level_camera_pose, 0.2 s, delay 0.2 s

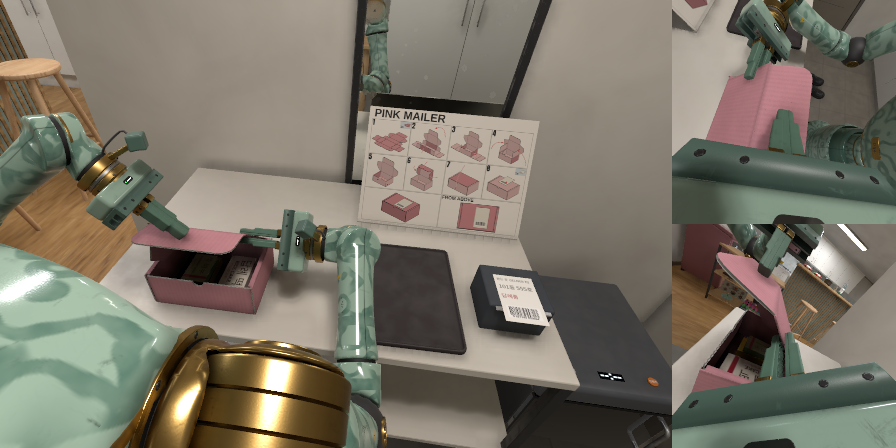R -149 452 513, -98 7 18, 7 -72 69, 5. L -246 396 459, 70 71 -7, -11 1 -99, 0. Base. Camera 597, 3 63 78, 100 -5 0
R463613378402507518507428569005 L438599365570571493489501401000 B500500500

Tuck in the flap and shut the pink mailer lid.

R463613378402506519509427568000 L438608363570571492488501401000
